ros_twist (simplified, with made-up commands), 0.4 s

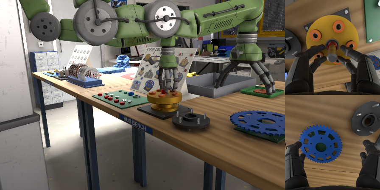R 506 -413 1002, 0 -1 -100, 0 100 -1, 126, tips 18 -85 140, 18 85 140, -18 85 140, -18 -85 140. L 535 -73 955, -1 0 -100, 50 86 0, 38, tips 18 27 147, 18 -27 147, -18 -24 147, -18 24 147. Base. Camera -272 -695 1183, 70 67 -25, 69 -72 -3

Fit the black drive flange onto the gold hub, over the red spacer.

right_twist: {linear: {x: -0.012, y: 0.024, z: -0.003}, angular: {x: 0.00, y: 0.00, z: 0.00}}
right_gripper: {position: 0.126}
right_thumb: {thumb_x: 0.000, thumb_y: 0.000, thumb_z: 0.000}
right_index: {index_x: 0.000, index_y: 0.000, index_z: 0.000}
right_middle: {middle_x: 0.000, middle_y: 0.000, middle_z: 0.000}
right_ring: {ring_x: 0.000, ring_y: 0.000, ring_z: 0.000}
left_twist: {linear: {x: 0.000, y: 0.001, z: 0.026}, angular: {x: 0.00, y: 0.00, z: 0.00}}
left_gripper: {position: 0.037}
left_thumb: {thumb_x: 0.000, thumb_y: 0.000, thumb_z: 0.000}
left_index: {index_x: 0.000, index_y: 0.000, index_z: 0.000}
left_middle: {middle_x: 0.000, middle_y: -0.003, middle_z: -0.001}
left_ring: {ring_x: 0.000, ring_y: 0.003, ring_z: 0.000}
cmd_vel: {linear: {x: 0.000, y: 0.000}, angular: {z: 0.000}}
